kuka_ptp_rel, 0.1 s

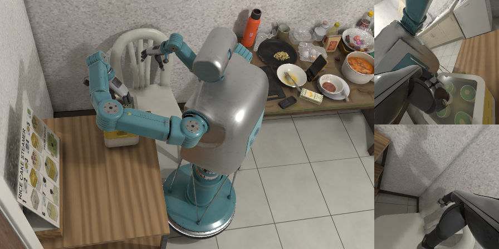R joints 29 13 -13 126 9 -108 19, 480 -200 132, 0 0 -100, 100 0 0, 96, tips 15 -12 123, 21 106 124, 4 106 125. L joints 108 28 -97 81 131 -108 -120, 435 164 235, -1 -2 -100, 100 6 -1, 27, tips 15 -25 124, 24 -67 125, 7 -67 125. Torso joints 291. Base. Camera -186 1049 1624, 18 -55 -81, -88 -46 12

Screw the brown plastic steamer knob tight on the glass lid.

R: PTP_REL {A1 -0.05, A2 -0.03, A3 -0.10, A4 -0.16, A5 -0.09, A6 0.15, A7 0.02}
L: PTP_REL {A1 2.12, A2 -1.90, A3 -3.35, A4 0.69, A5 -0.82, A6 -0.42, A7 -6.91}
L: GRIP(12.2)
